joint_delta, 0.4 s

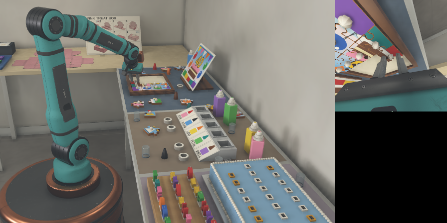R joints -37 -10 127 17 38 -33, 475 359 43, 23 40 -89, -86 52 1, 27. Base. Camera -8 -1494 710, 32 85 -41, 94 -34 2

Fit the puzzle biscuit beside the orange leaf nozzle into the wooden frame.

R495522439469559527500 B500500500
